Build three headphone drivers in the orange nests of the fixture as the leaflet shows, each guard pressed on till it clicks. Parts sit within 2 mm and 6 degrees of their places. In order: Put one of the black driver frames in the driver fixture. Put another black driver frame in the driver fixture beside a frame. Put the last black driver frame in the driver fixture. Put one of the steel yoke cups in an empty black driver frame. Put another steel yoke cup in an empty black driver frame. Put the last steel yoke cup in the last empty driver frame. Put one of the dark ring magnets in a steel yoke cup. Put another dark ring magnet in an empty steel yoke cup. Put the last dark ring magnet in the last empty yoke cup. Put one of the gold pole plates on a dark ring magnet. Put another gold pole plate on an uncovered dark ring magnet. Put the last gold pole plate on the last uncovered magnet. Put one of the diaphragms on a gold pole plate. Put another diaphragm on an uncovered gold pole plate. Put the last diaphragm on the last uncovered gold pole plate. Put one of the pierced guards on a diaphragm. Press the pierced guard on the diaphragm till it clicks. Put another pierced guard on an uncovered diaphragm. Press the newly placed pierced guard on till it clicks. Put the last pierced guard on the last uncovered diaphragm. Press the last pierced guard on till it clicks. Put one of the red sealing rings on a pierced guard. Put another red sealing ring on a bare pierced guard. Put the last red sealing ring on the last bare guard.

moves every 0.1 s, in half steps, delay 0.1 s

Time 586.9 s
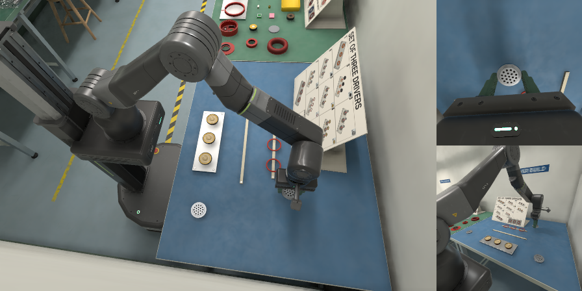C562 R533698312500600500401500514053e473578349

R407492546
R407498546
R407500548
R407498548
R407498548
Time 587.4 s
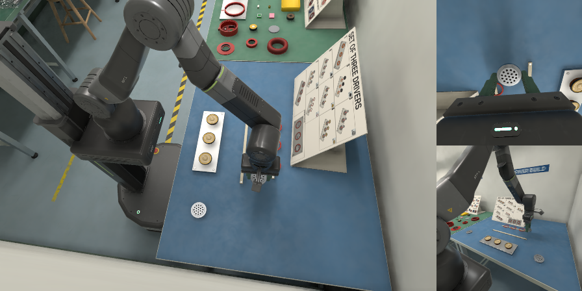C562 R508697325500600500401500514053e462563355

R407498546
R407498546
R407498548
R407500548
R411500545
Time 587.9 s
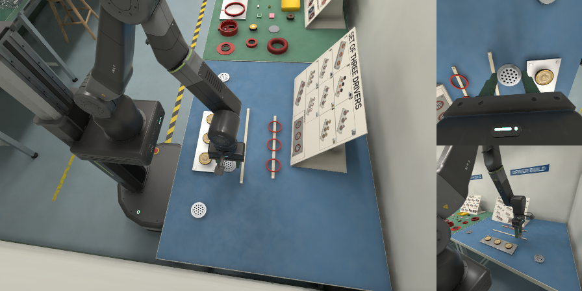C562 R483697337500600500401500514053e453554361

R414500542
R427502536
R447506527
R467508517
R485512506
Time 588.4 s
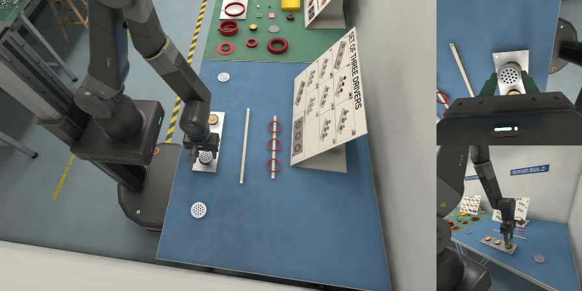C562 R467698346500600500401500514053e449551366

R496510501
hold
R498500501
hold
hold
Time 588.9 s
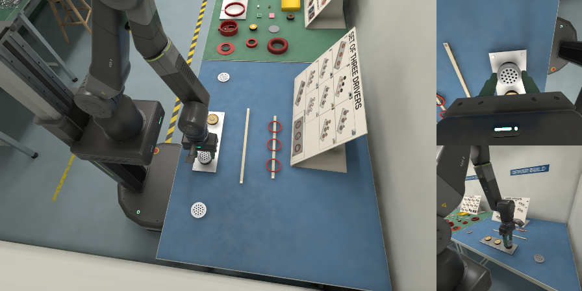C562 R466700346500600500401500514053e450552365

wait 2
R500508500
R499516502
R499518502
R498514501
R500508500
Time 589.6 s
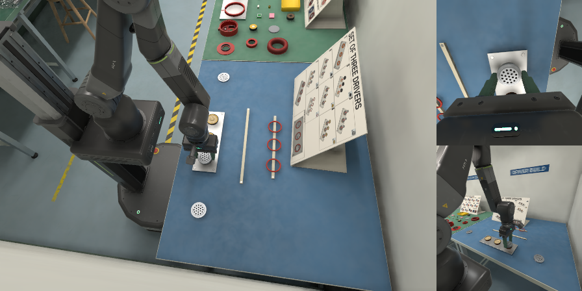C562 R466703346500600500401500514053e454555365

hold
hold
hold
R498500501499500498510
R498500501499500498509
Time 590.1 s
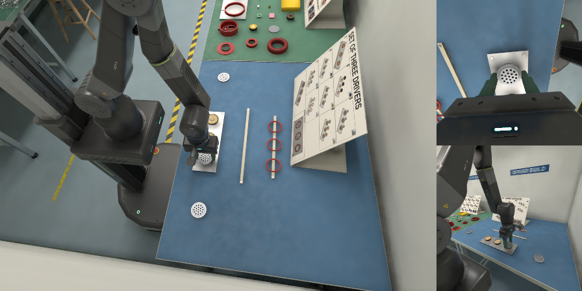C562 R466704346500600500401500514053e454555365

hold
hold
R498494501
R498484501
R498482501
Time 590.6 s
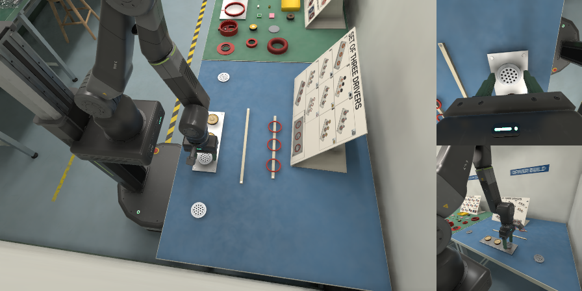C562 R466702346501600500401501514062e453554365

R498488501
R498494501
hold
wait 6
R499500498
hold
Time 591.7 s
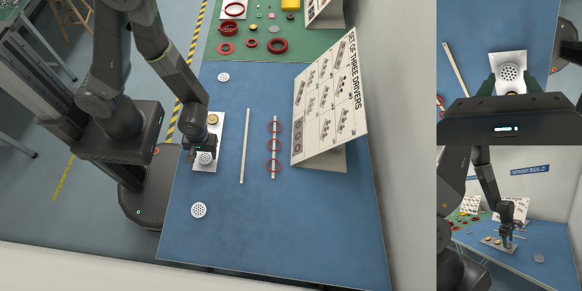C562 R466701346501600500401501514062e451553365

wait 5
R498498501500500500460
R498498501500500500460
R498500501500500500460
hold
R500498500500500500475
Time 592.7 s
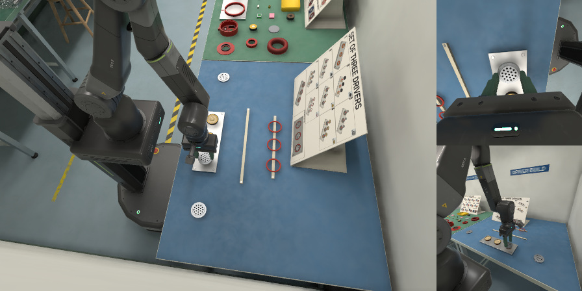C562 R466701346500600500401500514024e451553365

hold
R498500501
R498504501
R498508499
R498510499
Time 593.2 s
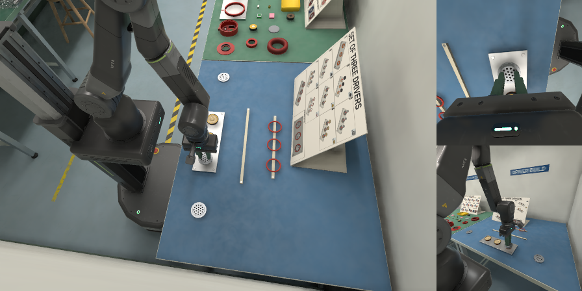C562 R466702345500600500401500514020e452553365

R498512501
R498516501
R498518501
hold
R498510501
R498500501
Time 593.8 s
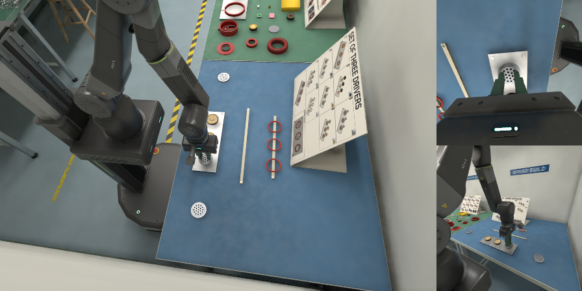C562 R466702345501600500401501514020e453554365

R498494501
R498494501
hold
hold
R498484494500500500540
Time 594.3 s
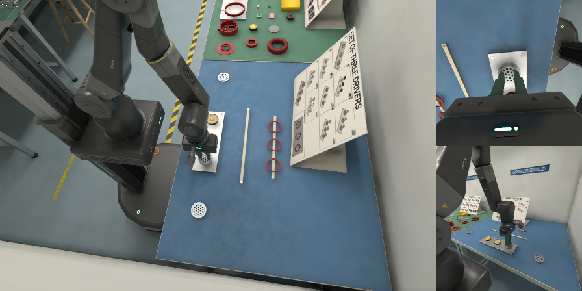C562 R466701345500600500401500514020e452553365

R497474480500500500540
R493478452500500500540
R490488424500500500534
R489494404
R485498398
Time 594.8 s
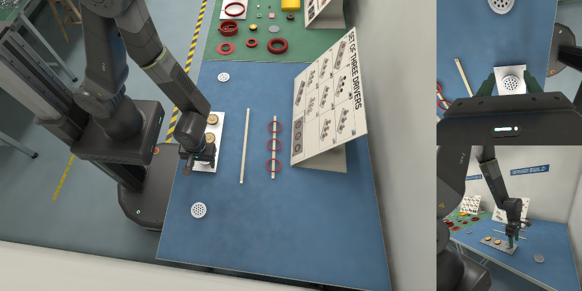C562 R465697330500600500401500514062e446551355

R485500396
R487502398
R488510402
R489518412
R490524439
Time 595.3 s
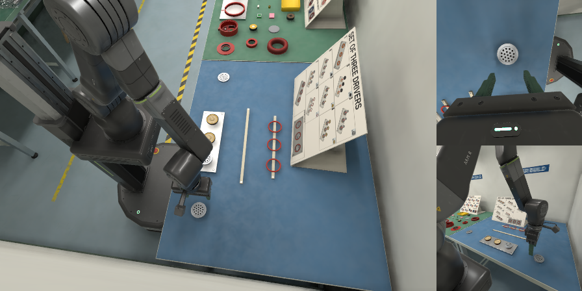C562 R462699303500600501401500514062e443556337

R493528467
R497524488
R499516498
R501506502
hold
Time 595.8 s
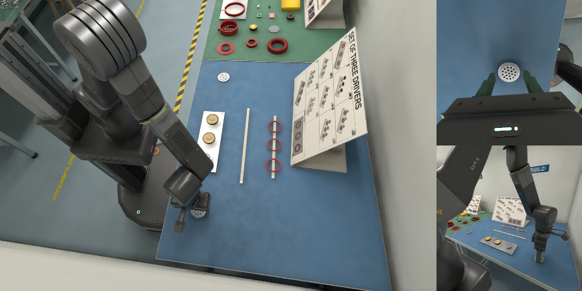C562 R461704299500600500401500514062e446560331

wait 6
R499498504
hold
hold
R498500501
R498502501
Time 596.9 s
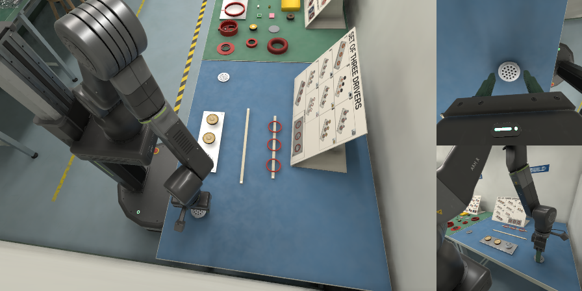C562 R461704299500600500401500514062e446560332

R499510502
R499518502
R501516502
R501510502
R499508502
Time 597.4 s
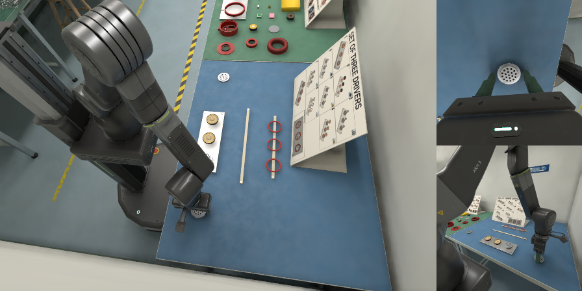C562 R461708299500600500401500514062e449563330

R499508502
R498504501
hold
hold
hold
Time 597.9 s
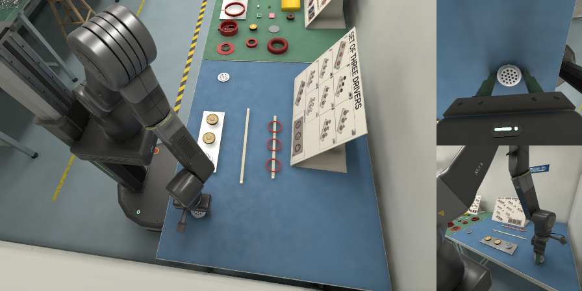C562 R461709299500600500401500514062e449564329

R499498502500500500486
hold
hold
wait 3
R499488502
R499470502500500500495
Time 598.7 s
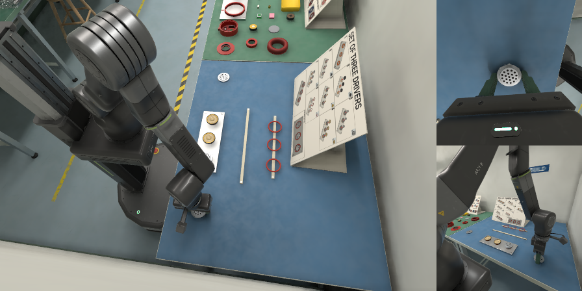C562 R461709299500600500401500514053e449563330

R500454516
R502448539
R507454566
R510470591
R511486605
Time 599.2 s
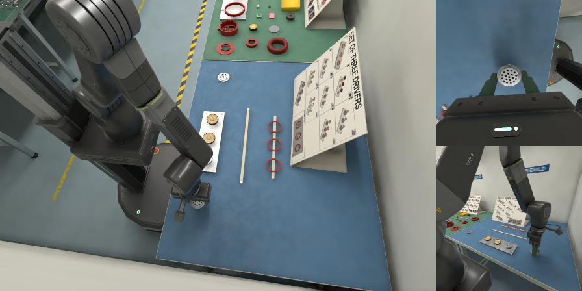C562 R462698309500600500401500514053e444553343

R512494608
R512498607
R510500607
R512500608
R512500608
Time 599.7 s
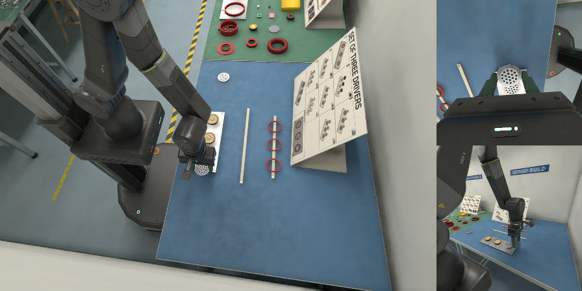C562 R466697338500600499401500514053e447550363

R512500607
R511502603
R511504586
R507506564
R504508538
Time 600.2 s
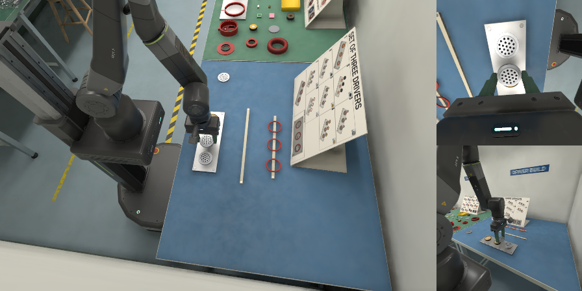C562 R469697364500600499401500514053e448550380

R500512516
R499510504
hold
hold
R499500498
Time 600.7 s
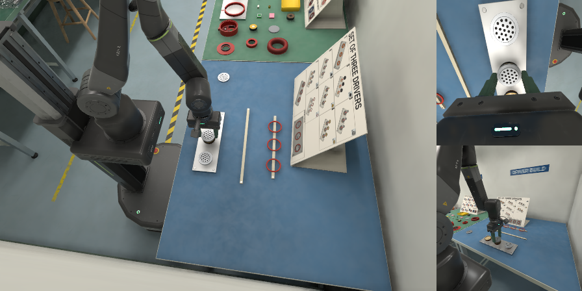C562 R469700367500600500401500514053e450551382

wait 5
R498500499
hold
hold
hold
R498508501
R499516502
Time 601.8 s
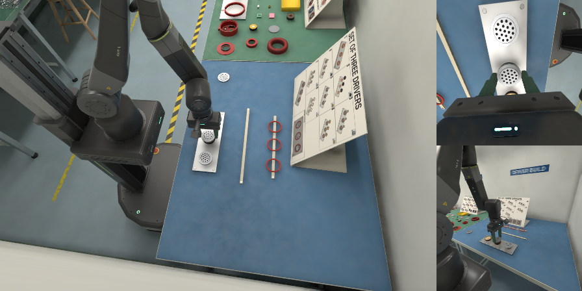C562 R469701367500600500401500514053e451552382

R501518502
R500514500
hold
hold
hold
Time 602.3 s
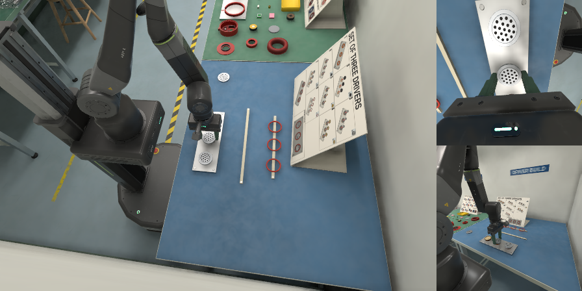C562 R469704367500600500401500514053e455555382

R498500499500500500510
R498500501500500500509
hold
hold
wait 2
R498496499
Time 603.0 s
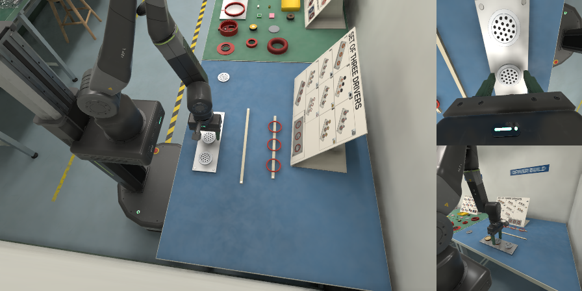C562 R469704367500600500401500514062e455555382

R498490499
R498482501
R500484500
R500490500
hold
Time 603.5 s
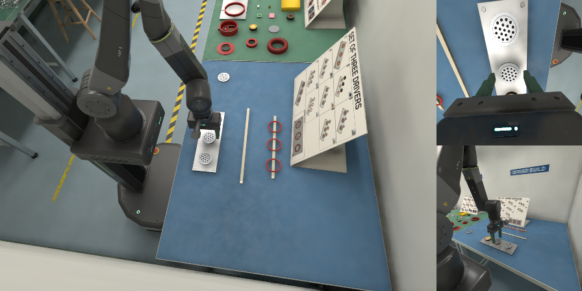C562 R469701367500600500401500514062e452552382

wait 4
R498500499500500500460
R498500499500500500460
R498498501500500500460
R498498501
R498500501499500498474
hold
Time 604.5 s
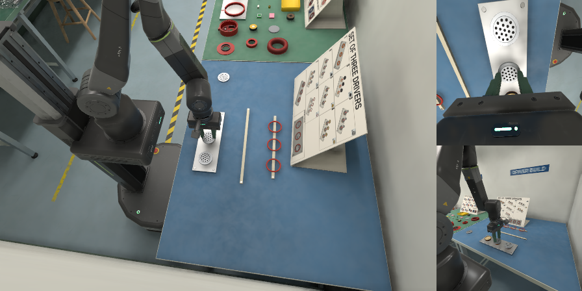C562 R469701367500600500401500514022e451552382

hold
R499502498
R499506498
R498512499
R498512501
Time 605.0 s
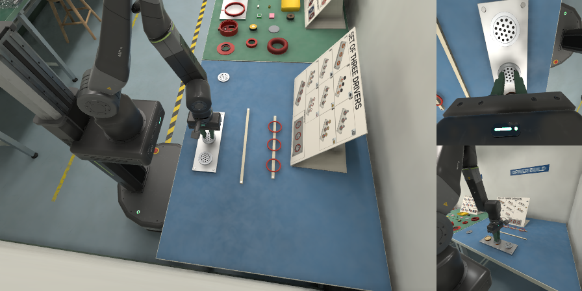C562 R469702367501600500401501514020e453553382

R498516501
R498518501
R498518501
R498510501
R498500501
R498494501
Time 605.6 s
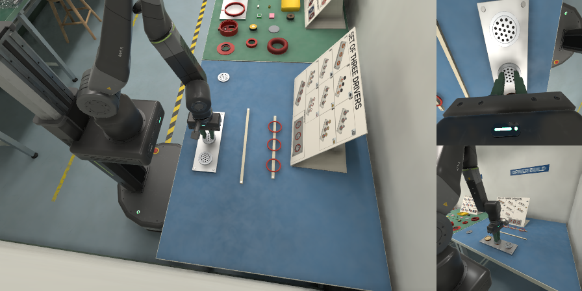C562 R469702367501600500401501514020e453553382

R498494501
hold
hold
R500484506500500500540
R503474520500500500540
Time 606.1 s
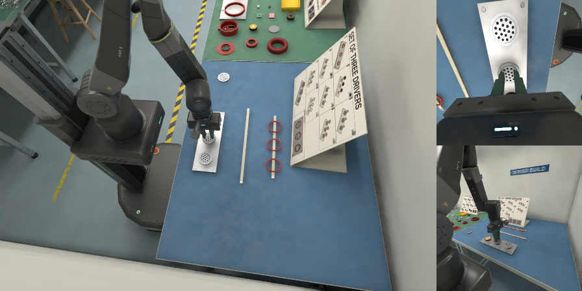C562 R469701367500600500401500514020e451552382

R507478550500498500540
R513488579500498500530
R516496597
R517498603
R518500605
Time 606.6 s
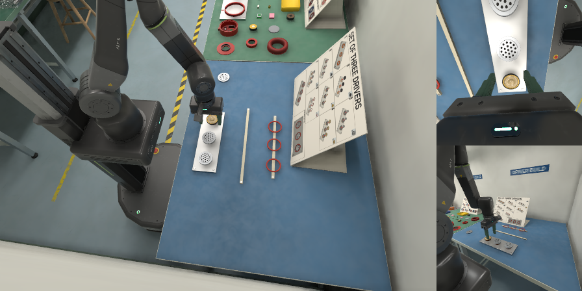C562 R473697386501600499401501513062e445550396

R518500605
R518500605
R518500605
R518500605
R518498605
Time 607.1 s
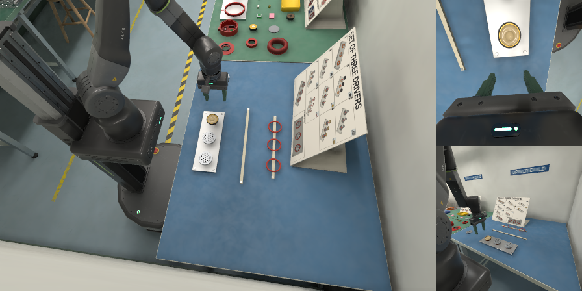C562 R478697414500600499401501513062e442553412

R517498603
R519502603
R518508599
R516516589
R510524561
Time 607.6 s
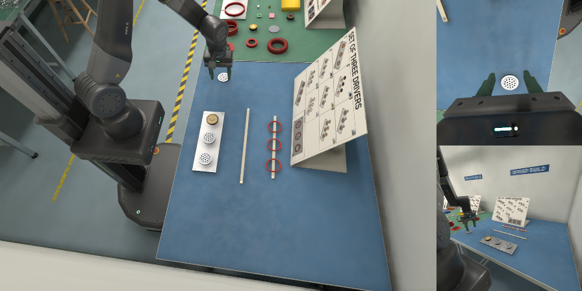C562 R483698442500600499401501513062e441560426

R505528534
R501524512
R499516502
hold
R499502498
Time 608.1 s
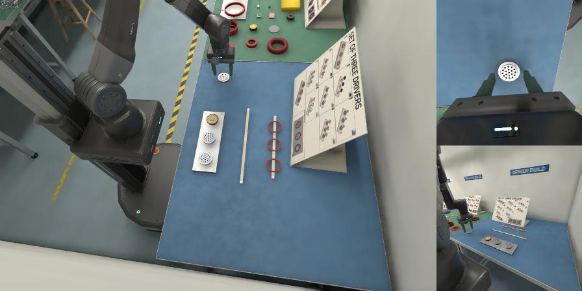C562 R484704449500600499401500513062e443564431

hold
hold
R498498499
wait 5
R499498498
hold
hold
hold
R499510498
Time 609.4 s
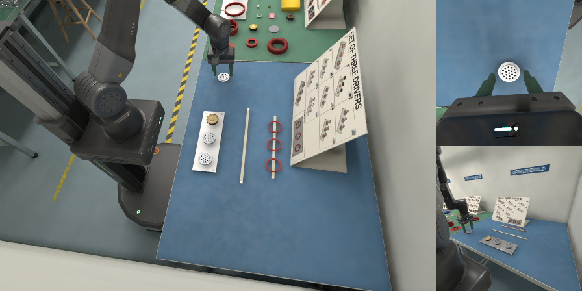C562 R484704449500600500401501513062e443564431

R499520496
R499518498
R499508498
R499506498
R499508498
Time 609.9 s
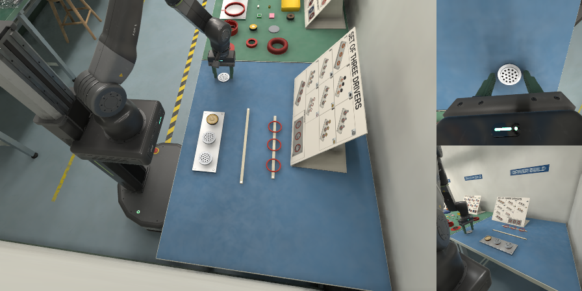C562 R484708449500600500401501513062e445567432

R499506498
hold
hold
R498498499
R498498499500500500487
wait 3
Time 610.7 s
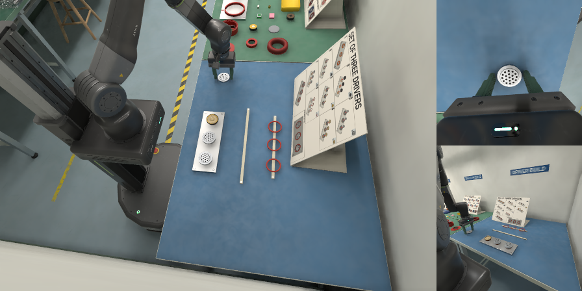C562 R484709449500600500401500513062e446568433

hold
hold
R499496498
R499482498500500500494
R497464497
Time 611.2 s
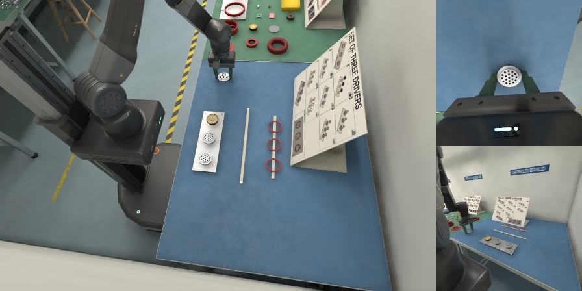C562 R484708449500600500401500513053e445567432

R494452479
R491448459
R486460433
R481476412
R480488402
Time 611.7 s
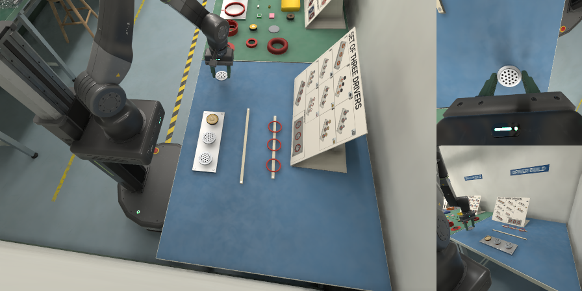C562 R482697435500600500401500513053e441557421

R480496402
R478500402
R480498402
R479498400
R480500402
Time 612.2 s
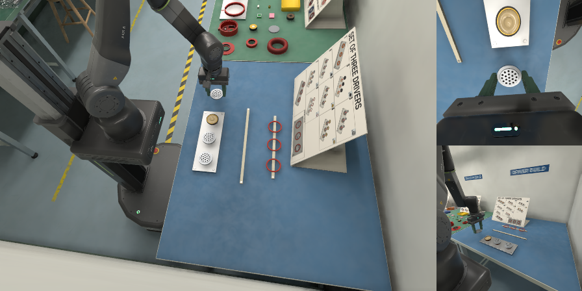C562 R477697409500600500401500513053e443552407

R480500408
R482502416
R485504436
R491506457
R494510479
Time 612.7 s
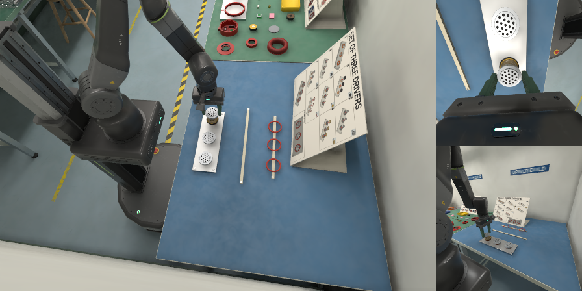C562 R473698389500600500401500513053e446551397

R498512492
hold
hold
hold
R498508501
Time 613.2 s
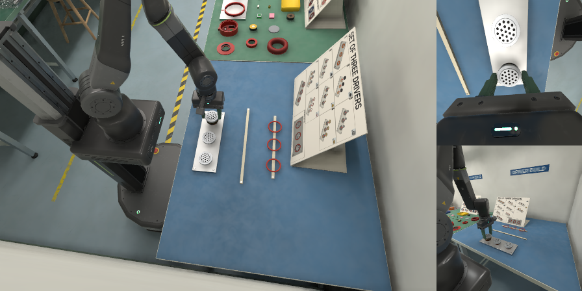C562 R472700389500600500401500513053e448552397

R498518501
R498518501
R498514501
hold
R499502498
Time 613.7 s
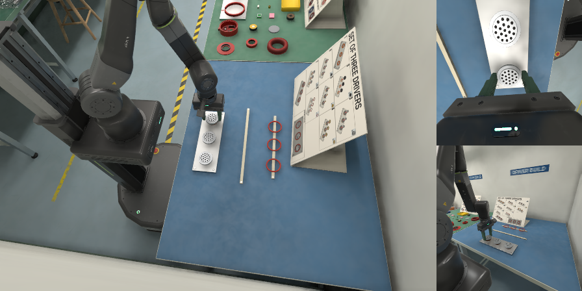C562 R472704389500600500401500513053e452555399

hold
hold
R498498499500502500510
R498498499500502500509
hold
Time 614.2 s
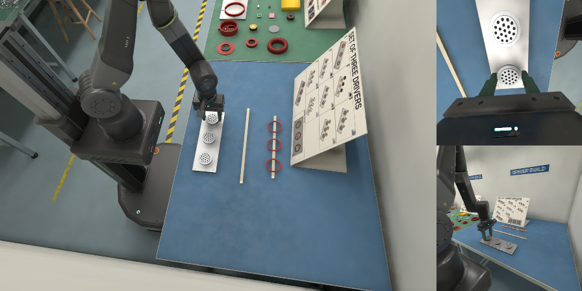C562 R472704389500600500401500514063e452555399

hold
hold
R498490501
R498482501
R500484500
R499492498
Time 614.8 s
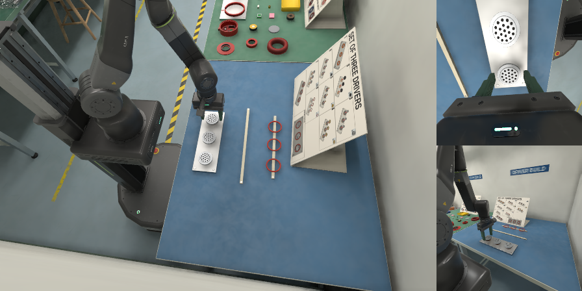C562 R472701389500600500401500514062e449553398

R499496498
hold
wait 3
R498500501500500500460
R498500501500500500460
R498498499500500500460
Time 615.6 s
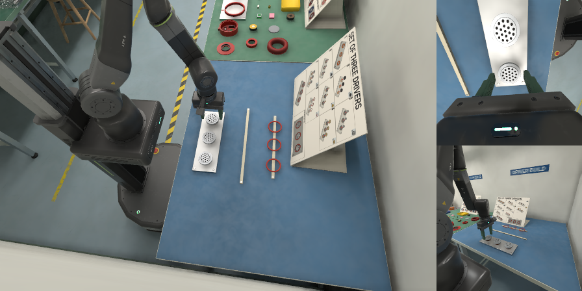C562 R472701389500600499401500514062e449553398

R498498499502500499461
hold
R500500500500500500500
hold
R498502499
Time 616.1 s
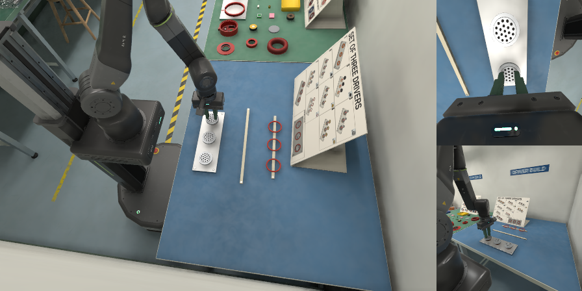C562 R472701389500600500401500514020e449553398

R498506499
R499512498
R500514500
R500516500
R500518500
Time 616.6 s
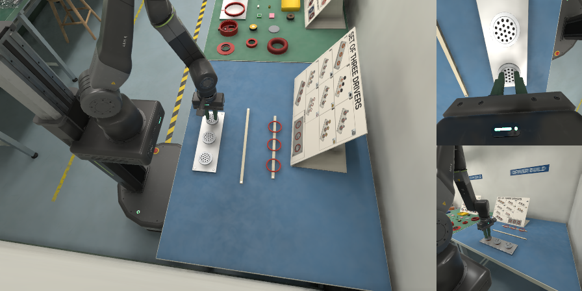C562 R472702389500600500401500514020e450554398

hold
R499510498
R499498498
R499494498
R498494499
hold
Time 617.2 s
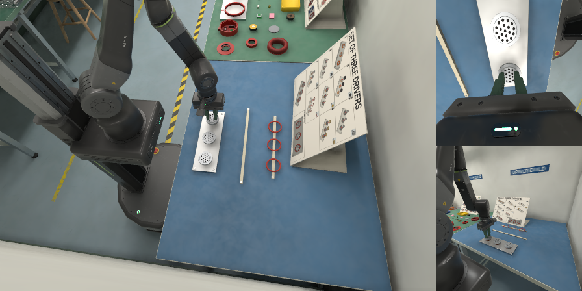C562 R472701389500600500401500514020e449553398

hold
R500498500
R501492498500500500495
R507480496
R525476487
